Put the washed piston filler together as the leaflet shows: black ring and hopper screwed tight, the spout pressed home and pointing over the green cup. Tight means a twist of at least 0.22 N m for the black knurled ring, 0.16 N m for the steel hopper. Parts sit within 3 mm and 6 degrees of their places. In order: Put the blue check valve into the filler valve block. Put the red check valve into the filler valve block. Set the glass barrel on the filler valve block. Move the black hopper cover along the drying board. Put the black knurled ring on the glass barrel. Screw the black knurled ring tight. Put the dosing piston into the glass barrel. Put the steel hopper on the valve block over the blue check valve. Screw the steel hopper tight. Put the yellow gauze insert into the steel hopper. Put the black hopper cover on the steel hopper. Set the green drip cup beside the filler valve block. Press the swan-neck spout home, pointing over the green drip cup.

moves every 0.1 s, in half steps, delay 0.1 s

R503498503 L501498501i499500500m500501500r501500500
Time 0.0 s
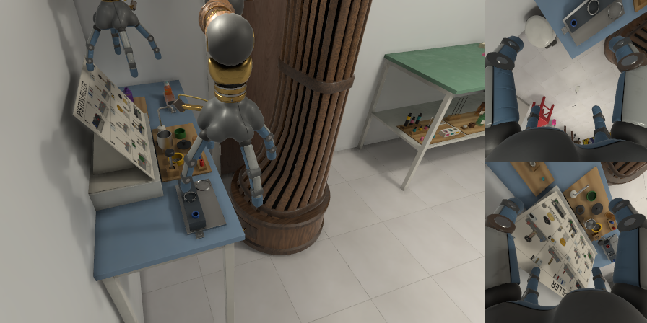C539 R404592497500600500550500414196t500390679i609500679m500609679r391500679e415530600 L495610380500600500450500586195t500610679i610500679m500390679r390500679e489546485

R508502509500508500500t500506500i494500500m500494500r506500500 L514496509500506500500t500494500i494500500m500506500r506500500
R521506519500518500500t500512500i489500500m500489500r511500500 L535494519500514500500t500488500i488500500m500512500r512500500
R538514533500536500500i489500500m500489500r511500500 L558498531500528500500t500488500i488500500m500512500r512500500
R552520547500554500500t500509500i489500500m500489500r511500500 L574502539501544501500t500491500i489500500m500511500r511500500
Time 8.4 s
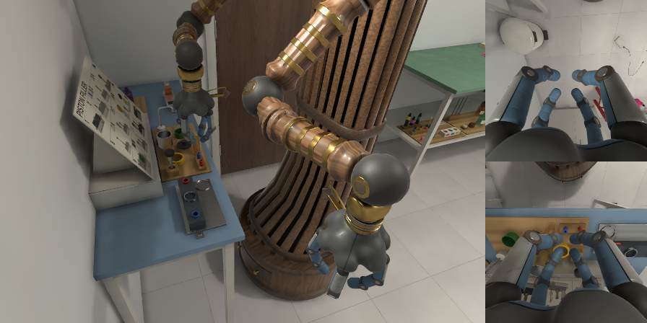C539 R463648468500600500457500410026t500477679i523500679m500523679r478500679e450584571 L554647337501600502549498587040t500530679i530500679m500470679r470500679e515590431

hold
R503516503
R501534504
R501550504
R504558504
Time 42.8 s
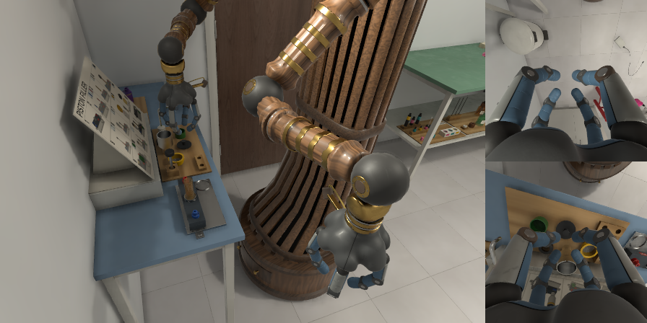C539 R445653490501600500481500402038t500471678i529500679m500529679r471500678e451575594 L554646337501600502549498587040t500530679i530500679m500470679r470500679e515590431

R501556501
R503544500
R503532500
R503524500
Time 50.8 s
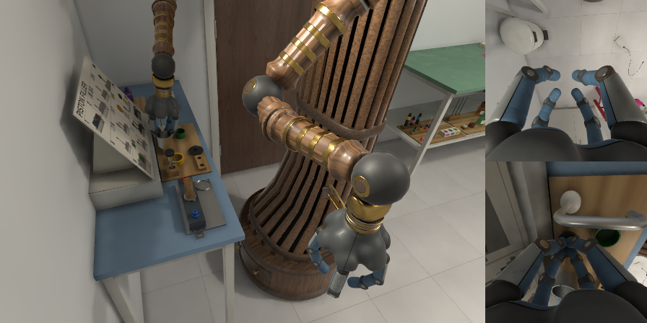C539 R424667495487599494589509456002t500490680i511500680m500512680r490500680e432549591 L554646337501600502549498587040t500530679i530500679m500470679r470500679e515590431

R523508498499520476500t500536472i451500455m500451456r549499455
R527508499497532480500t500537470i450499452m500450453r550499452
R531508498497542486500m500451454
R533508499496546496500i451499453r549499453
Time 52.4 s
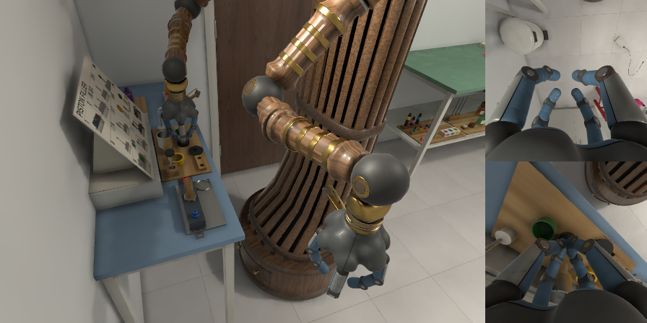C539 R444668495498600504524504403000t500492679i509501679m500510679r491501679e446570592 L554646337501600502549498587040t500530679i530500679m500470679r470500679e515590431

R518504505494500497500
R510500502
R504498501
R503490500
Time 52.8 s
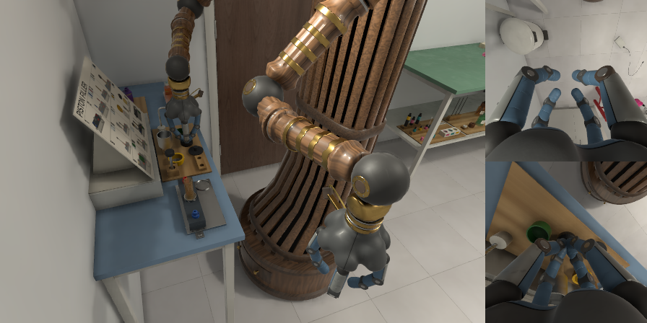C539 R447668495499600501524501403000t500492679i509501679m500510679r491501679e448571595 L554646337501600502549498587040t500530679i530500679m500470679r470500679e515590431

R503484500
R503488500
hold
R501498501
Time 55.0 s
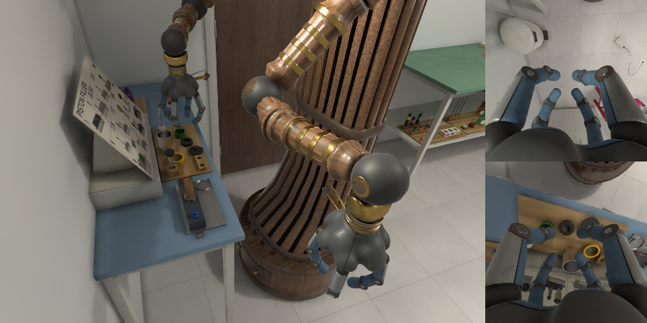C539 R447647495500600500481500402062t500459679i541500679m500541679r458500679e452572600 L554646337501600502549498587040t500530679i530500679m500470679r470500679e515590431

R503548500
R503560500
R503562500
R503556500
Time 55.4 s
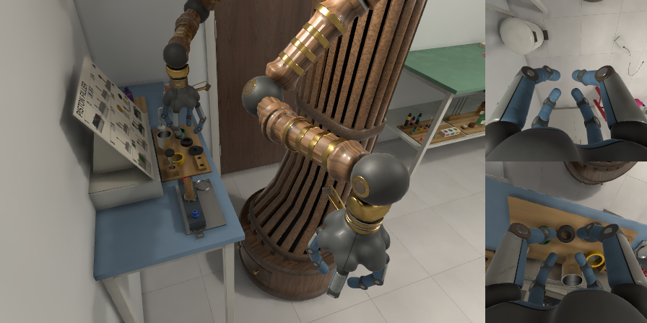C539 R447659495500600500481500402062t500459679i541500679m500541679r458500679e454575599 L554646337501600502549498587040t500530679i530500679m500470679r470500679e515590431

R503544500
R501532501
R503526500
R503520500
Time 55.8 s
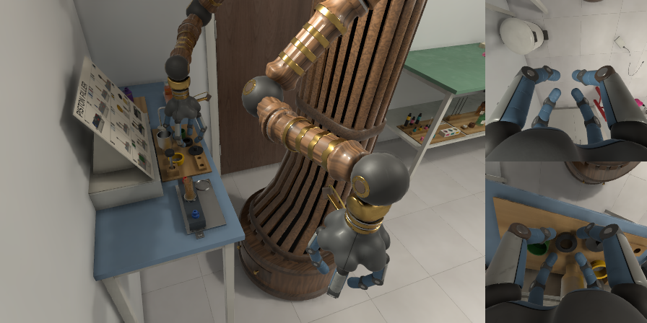C539 R447668495500600500481500402062t500459679i541500679m500541679r458500679e456578597 L554646337501600502549498587040t500530679i530500679m500470679r470500679e515590431

R501510499
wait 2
R501500501t500502500i496500500m500497500r503500500
Rt500504500i494500500m500495500r506500500
Rt500504500
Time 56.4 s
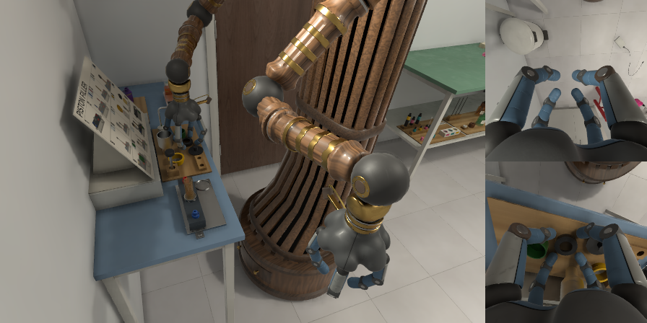C539 R447671495500600500481500402062t500459679i541500679m500541679r459500679e457579597 L554646337501600502549498587040t500530679i530500679m500470679r470500679e515590431

Rt500504500i494500500m500495500r506500500
Rt500504500i494500500m500495500r506500500
Rt500504500i494500500m500495500r506500500
Rt500504501i494500500m500495500r506500500
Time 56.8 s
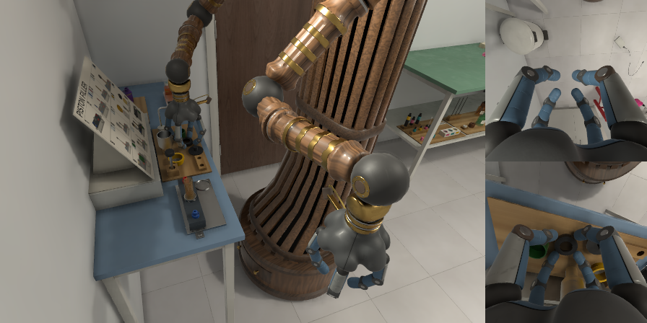C539 R447671495500600499481499402050t500465679i534500679m500534679r466500679e457579597 L554646337501600502549498587040t500530679i530500679m500470679r470500679e515590431

Rt500504501i494500500m500495500r506500500
Rt500505500i499500499m500499500r501500499
Rt500505497i491500496m500492496r509500496
Rt500509495i483500492m500484492r517500492
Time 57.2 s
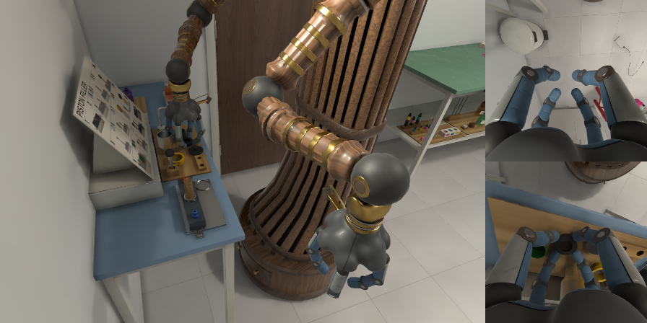C539 R447671495500600499481499402044t500469680i531500680m500532680r468500680e456579597 L554646337501600502549498587040t500530679i530500679m500470679r470500679e515590431

Rt500513492i477500488m500477488r523500488
Rt500513493i478500489m500479489r522500489
Rm500480490
hold
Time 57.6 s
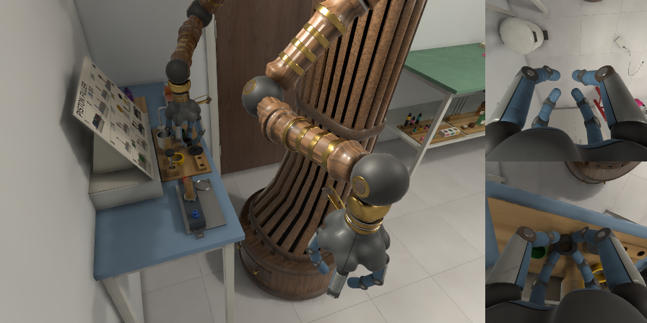C539 R447671495500600500481500402041t500470678i530500679m500530678r470500679e457579597 L554646337501600502549498587040t500530679i530500679m500470679r470500679e515590431

hold
R503486500
R504472499
R510460496500494500500
R520454489500486500500
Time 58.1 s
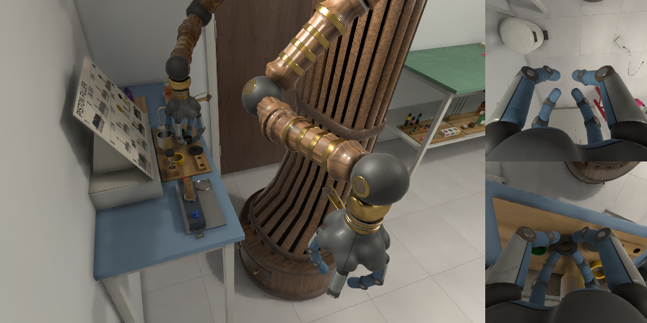C539 R448667495500600499482499402041t500470678i530500679m500530678r470500679e456578597 L554646337501600502549498587040t500530679i530500679m500470679r470500679e515590431

R537450478501476501500
R551448467501464501500
R564450460501448499500
R570452457501436499500
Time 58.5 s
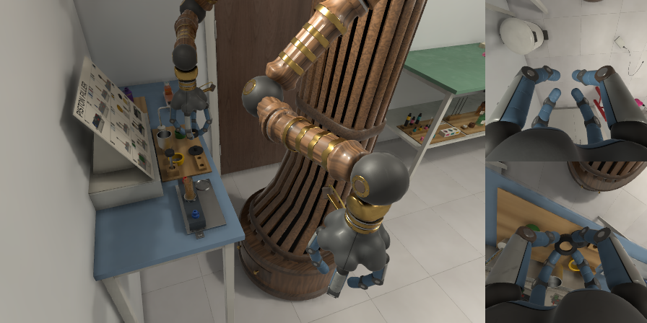C539 R456656489499600500505500400041t500470678i530500679m500530678r470500679e450575594 L554646337501600502549498587040t500530679i530500679m500470679r470500679e515590431

R569456456500426500500
R561462457500418500500
R552466455500416497500
R542470451500414497500
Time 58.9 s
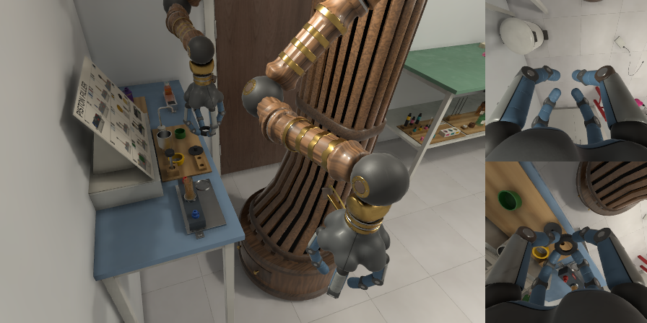C539 R470647479499600500560501420041t500470678i530500679m500530678r470500679e437567579 L554646337501600502549498587040t500530679i530500679m500470679r470500679e515590431

R533472448500414500500
R526474444500414500500
R518476441500414497500
R509478438500414497500
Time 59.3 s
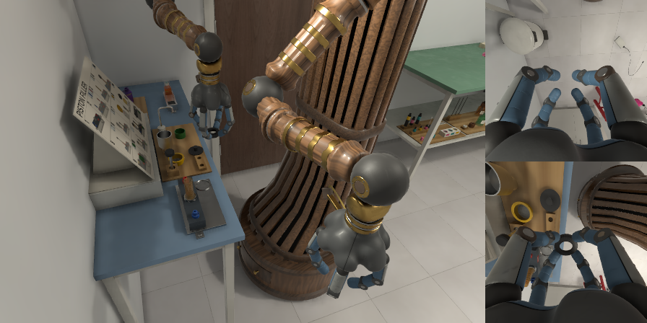C539 R477641467499600501597501475041t500470678i530500679m500530678r470500679e426555558 L554646337501600502549498587040t500530679i530500679m500470679r470500679e515590431

R502480434499414499500
R495484429500414500500
R488486425500414500500
R481486421499414499500
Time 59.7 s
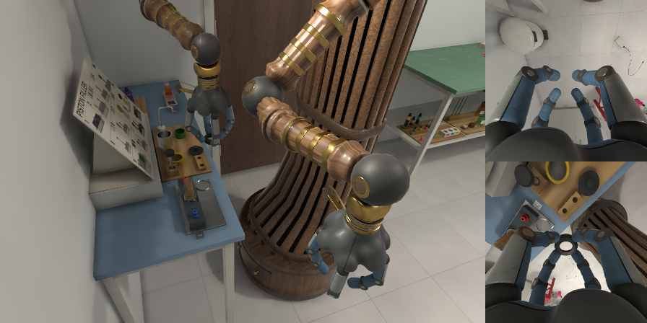C539 R476638452500600501592500540041t500470678i530500679m500530678r470500679e421542537 L554646337501600502549498587040t500530679i530500679m500470679r470500679e515590431

R474488419499416499500e501448426
R470490418497420500500e507452427
R470490418497424500500
R471490419499430499500
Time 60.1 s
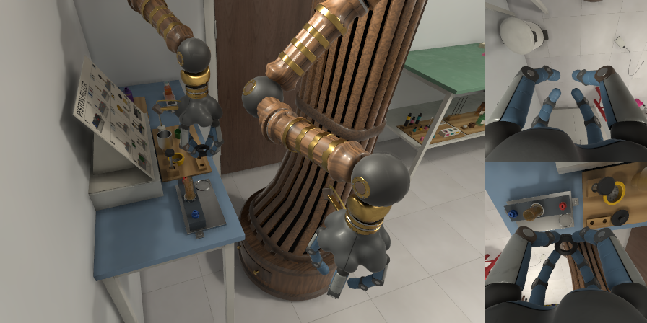C539 R470635433500600501550499587041t500470678i530500679m500530678r470500679e422530519 L554647337501600502549498587040t500530679i530500679m500470679r470500679e515590431

R474492427497444500500r521501490
R478496437499456501500
R482502453499470501500
R486506463497482500500
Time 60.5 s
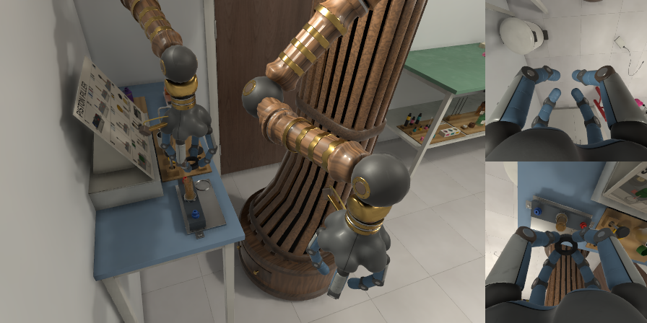C539 R465635417500600501511499599041t500470678i530500679m500530678r470500679e425527506 L554647337501600502549498587040t500530679i530500679m500470679r470500679e515590431

R492510477497492500500
R497510491
R497506500499500501500
hold
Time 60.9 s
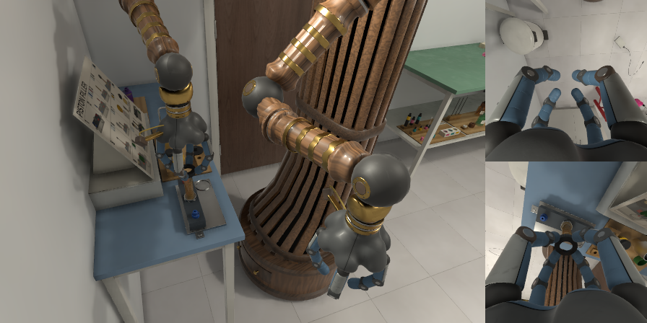C539 R463637412500600501506499600041t500470678i530500679m500530678r470500679e427528502 L554647337501600502549498587040t500530679i530500679m500470679r470500679e515590431

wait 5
R501498504
hold
R501498504
hold
hold
R500516503e504506493
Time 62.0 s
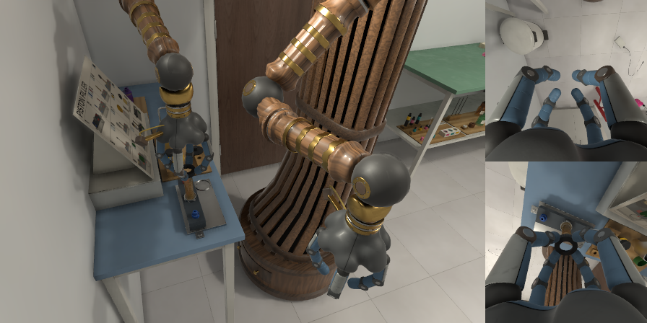C539 R463637412500600500506500600041t500470678i530500679m500530678r470500679e427528503 L554647337501600502549498587040t500530679i530500679m500470679r470500679e515590431

R500532503
R500534503
R500530503
R501526504
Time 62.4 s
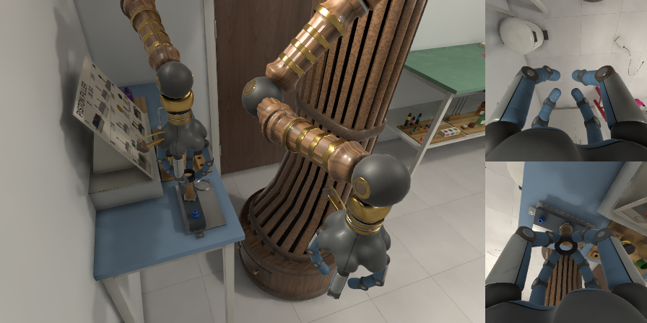C539 R462643412500600500506500600041t500470678i530500679m500530678r470500679e428531502 L554647337501600502549498587040t500530679i530500679m500470679r470500679e515591431

R500522503
hold
R503502503
hold
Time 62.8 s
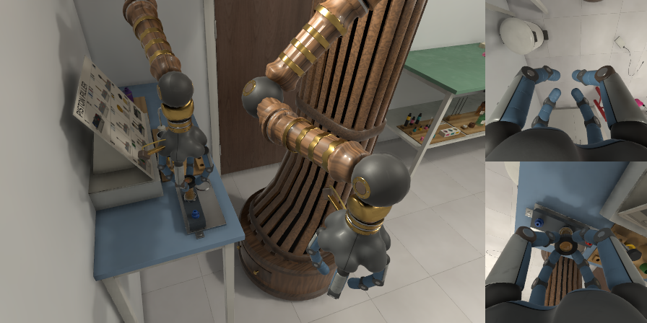C539 R462647412500600500506500600041t500470678i530500679m500530678r470500679e429534501 L554647337501600502549498587040t500530679i530500679m500470679r470500679e515591431

hold
R500518503
R500536503
R501548504e514528492
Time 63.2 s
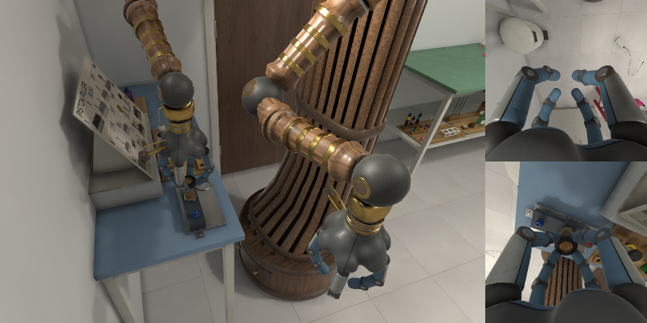C539 R462649412500600500506500600041t500470678i530500679m500530678r470500679e430535501 L554647337501600502549498587040t500530679i530500679m500470679r470500679e515591431

R500550503e514526492
R500544503
R500532503
R500516503
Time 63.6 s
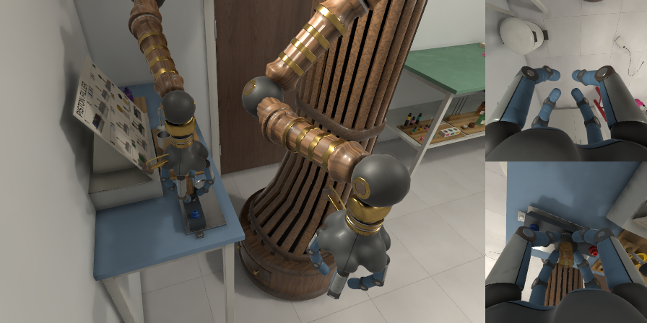C539 R462660412500600501506499600041t500470678i530500679m500530678r470500679e433541500 L554647337501600502549498587040t500530679i530500679m500470679r470500679e515590431

hold
hold
R500502503500522500500
R500502503500548500500
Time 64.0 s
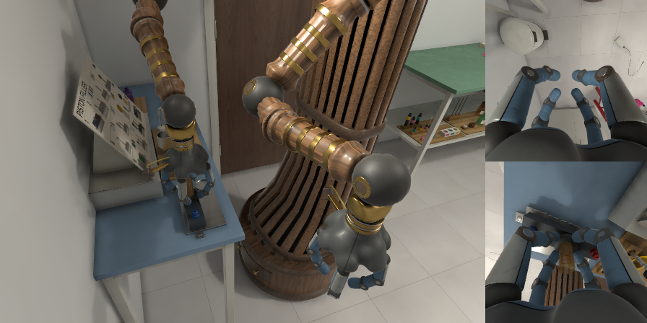C539 R463662412500600500506500600041t500470678i530500678m500530678r470500679e433542500 L554647337501600502549498587040t500530679i530500679m500470679r470500679e515590431

R500502503499570501500e504518507
R500502503499588501500
R500502503500596500500
R500502503500596500500e507528510
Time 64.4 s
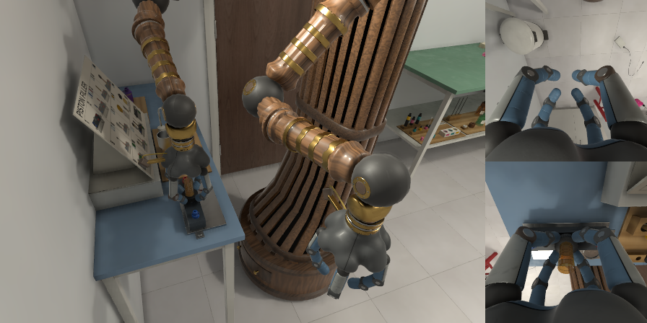C539 R463662412500600500553500585041t500470678i530500678m501530678r470501679e434546502 L554647337501600502549498587040t500530679i530500679m500470679r470500679e515590431

R500504503499596501500
R500502503499598501500
R500502503500600500500t500512495i479502490e511532511
R500504503500602500500
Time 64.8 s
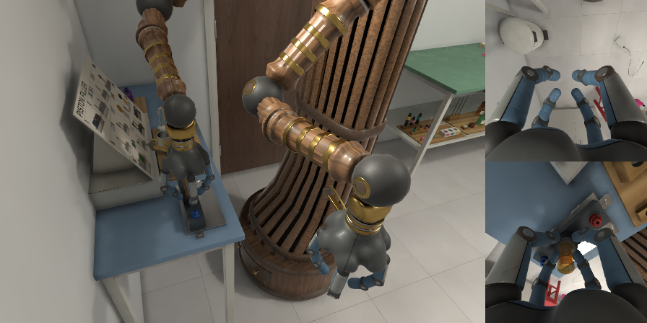C539 R463662412500600500596500527041t500470678i530499678m501530678r470501679e435553505 L554647337501600502549498587040t500530679i530500679m500470679r470500679e515590431

R500502503500600500500
R500502503499600501500e514536512
R500504503499600501500
R500502503500600500500e518536510
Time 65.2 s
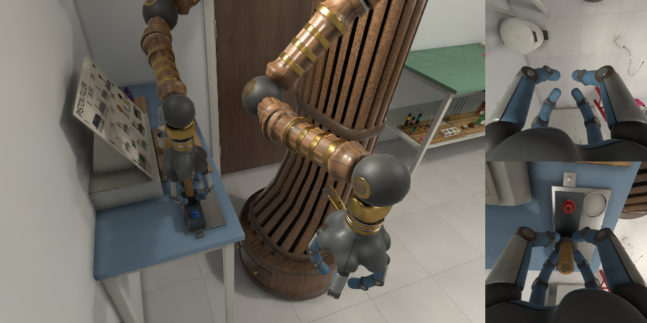C539 R463662412500600500588500453041t500470678i530500679m501530678r470500679e437560508 L554647337501600502549498587040t500530679i530500679m500470679r470500679e515590431

R500502503500602500500
R499504501499602501500
R500502503499600501500e523538509
R500502503500602500500
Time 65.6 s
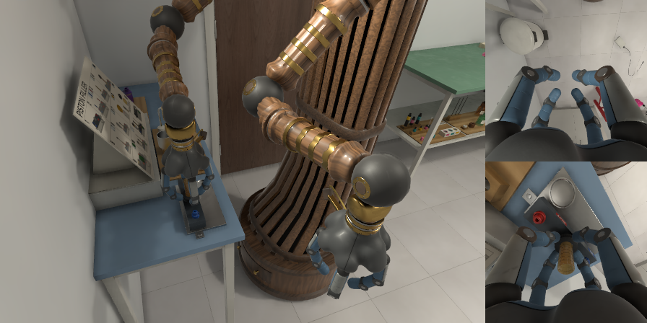C539 R463662412500600500531500405041t500470678i530500679m501530678r470500679e442568512 L554647337501600502549498587040t500530679i530500679m500470679r470500679e515590431

R499504501500604500500
R500504503500606503500e530540508
R500502503500606503500
R500502503499606501500e534540506
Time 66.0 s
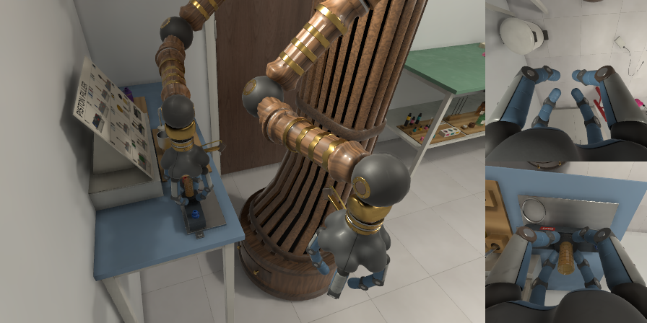C539 R463662412500600500454500411041t500470678i530500679m500530678r470500679e447577514 L554647337501600502549498587040t500530679i530500679m500470679r470500679e515590431

R500504503499606501500
R500504503499606501500e540538503
R500502503500606503500
R500504503501606501500e541534499
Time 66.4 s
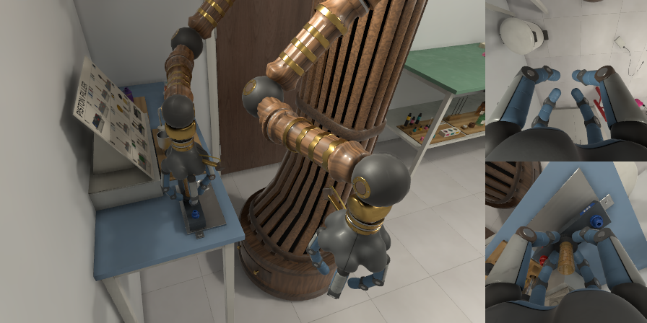C539 R463662412500600500404500471041t500470678i530500679m500530678r470500679e455585516 L554647337501600502549498587040t500530679i530500679m500470679r470500679e515590431

R500504503500604500500
R500502503499604501500e541530499
R500502503500606503500
R500504503500606503500e540526495
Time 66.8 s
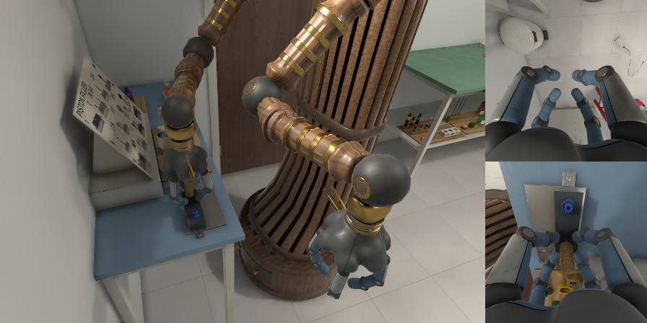C539 R463662412501600500413500549041t500470678i530500679m500530678r470500679e464593517 L554647337501600502549498587040t500530679i530500679m500470679r470500679e515590431

R500504503500600503500
R500502503500582500500
R500502503500558500500
R500504503500530503500e506502497
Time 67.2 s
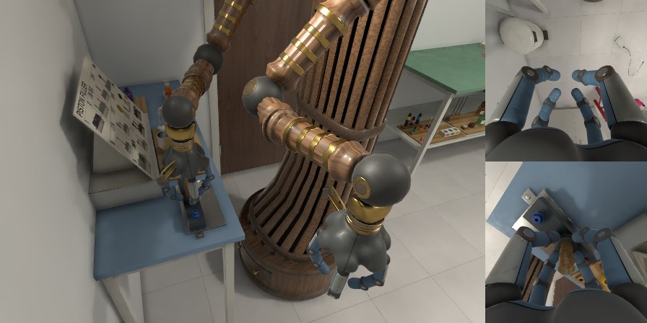C539 R463662412500600500461500592041t500470678i530500679m500530678r470500679e473598516 L554647337501600502549498587040t500530679i530500679m500470679r470500679e515590431

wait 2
Ri480501490m500481491r520501490
Rt500506497i490501496m500491496r510500496
Rt500499500i500500501m500499500r500500501
Ri501500500m500501500r499500500
Rt500498500i502500500m500501500r499500500
